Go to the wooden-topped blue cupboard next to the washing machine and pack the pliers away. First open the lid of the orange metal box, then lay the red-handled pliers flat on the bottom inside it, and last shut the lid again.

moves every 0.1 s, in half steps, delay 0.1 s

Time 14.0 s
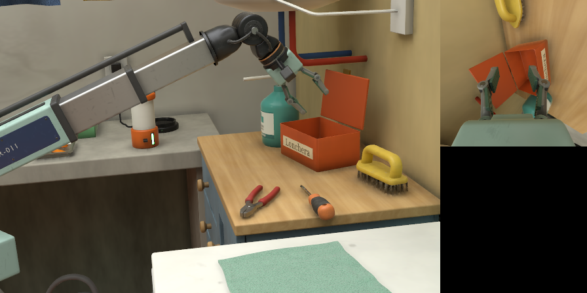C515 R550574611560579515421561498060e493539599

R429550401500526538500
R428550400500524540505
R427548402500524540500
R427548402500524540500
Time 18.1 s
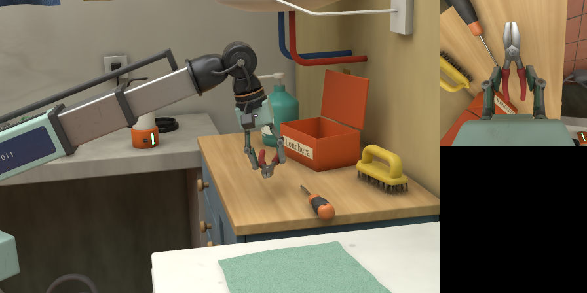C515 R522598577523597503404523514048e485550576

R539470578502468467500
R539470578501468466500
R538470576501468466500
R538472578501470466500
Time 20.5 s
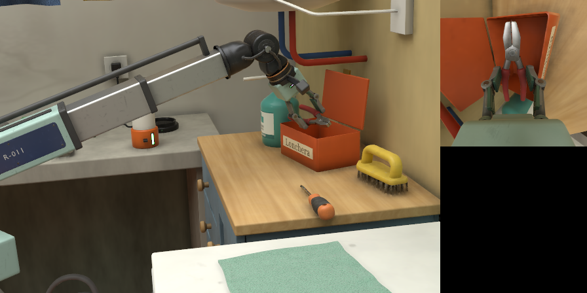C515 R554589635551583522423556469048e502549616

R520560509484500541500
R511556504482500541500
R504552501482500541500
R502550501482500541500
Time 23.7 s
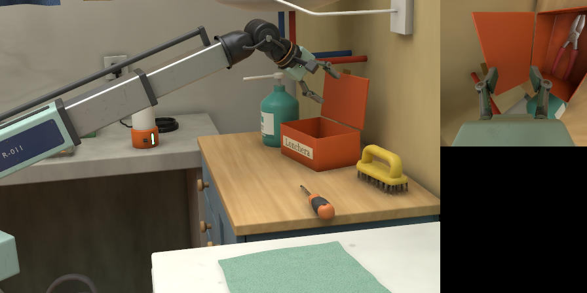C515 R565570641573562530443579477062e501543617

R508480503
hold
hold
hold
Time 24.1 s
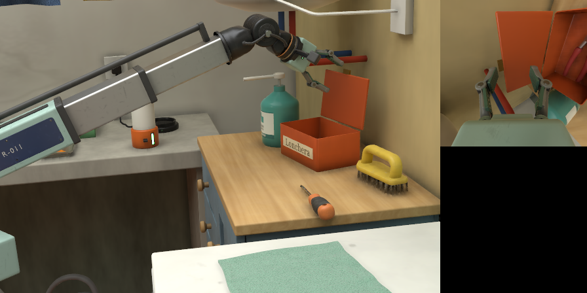C515 R567565642577556532448583479062e501541617

R515504507
R529506514
R544510519
R548512520500498500500
R542518518
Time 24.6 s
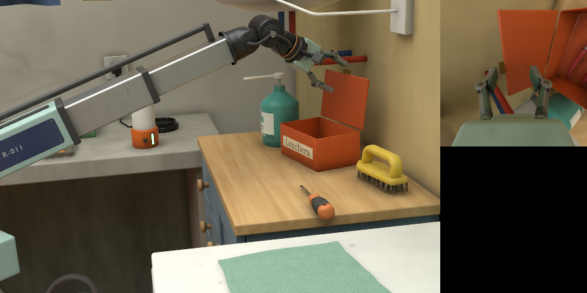C515 R571566643577556532448583479062e505542618

R531522514
R502520501
R470514488
R435512472
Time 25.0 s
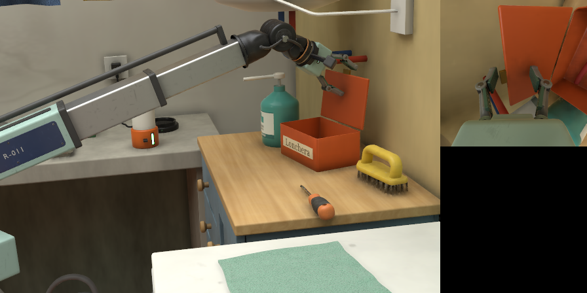C515 R577569646576556532448583478062e510544621

R413514463
R402528459
R402540459
R409554462
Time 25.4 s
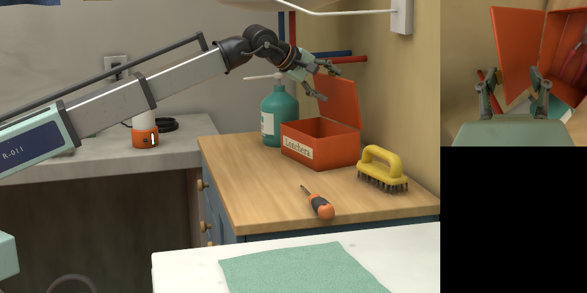C515 R564571640577556533449583478063e497547615

R416566466
R428578470
R437586475
R454592481
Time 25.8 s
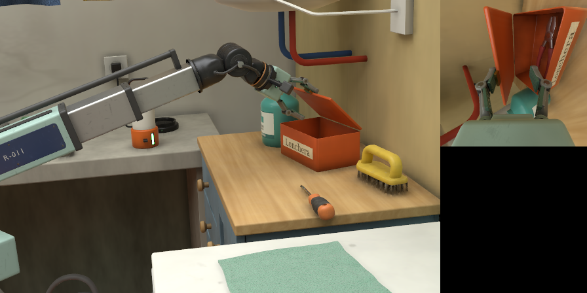C515 R550580635576556532449583478062e482557609

R468590487
R484576492
R493560496
R499546497
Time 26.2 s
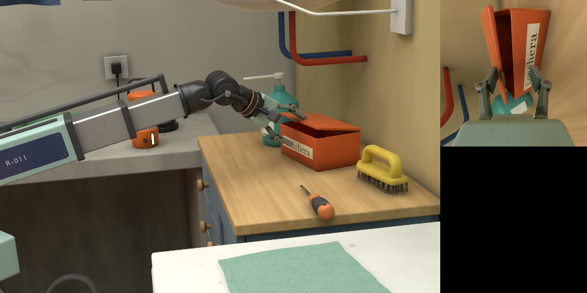C515 R542597632576556533449583478062e475571606

R500540500
R500538500
R500528500
R500508500
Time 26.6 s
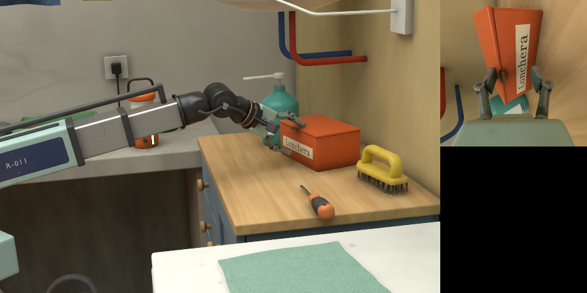C515 R542601631578553533452585479066e474576606

R496486499497500509510
R476458490497500509508
R452430480498500506526
R428416470
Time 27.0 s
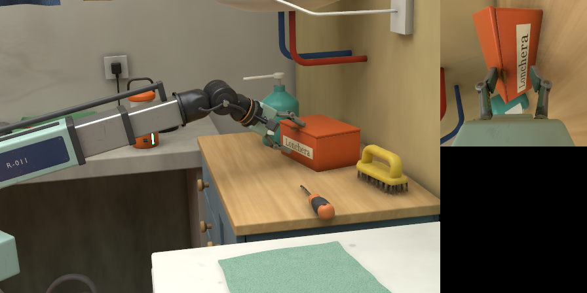C515 R541599631577555533450584479062e473573606

R419422465499500502523
R427438467
R441454474
R466474487
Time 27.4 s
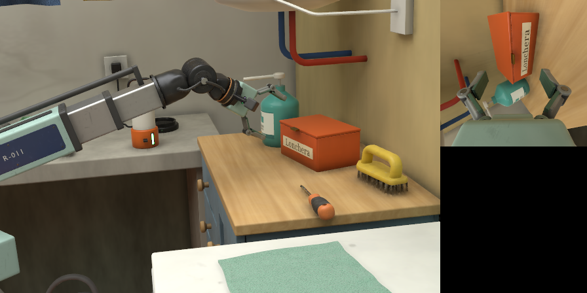C515 R528585625576556533449583478096e461561601

R485488495
hold
hold
hold
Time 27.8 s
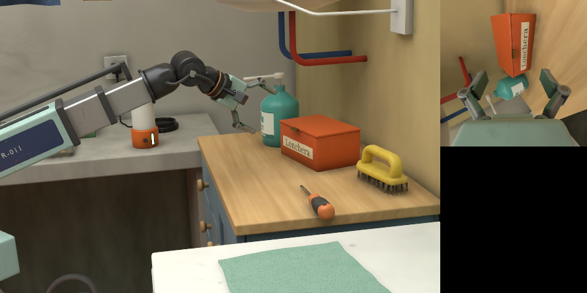C515 R524582624576556533448583478096e457558599

hold
hold
hold
hold
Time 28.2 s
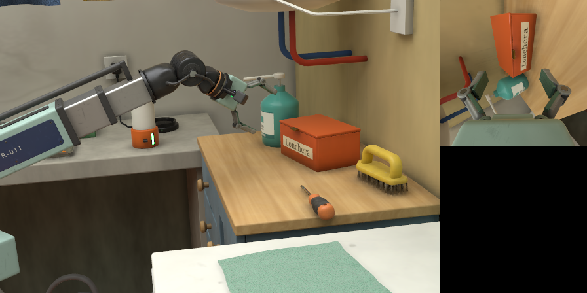C515 R524582624576556533448583478096e457558599

hold
hold
hold
hold
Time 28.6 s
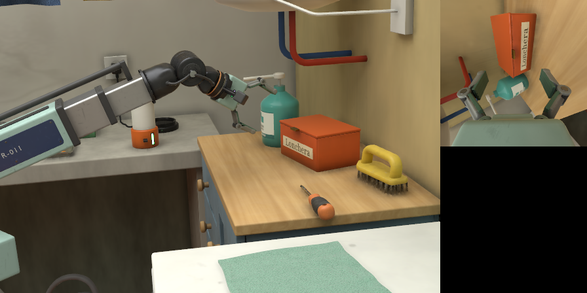C515 R524582624576556533448583478096e457558599

done
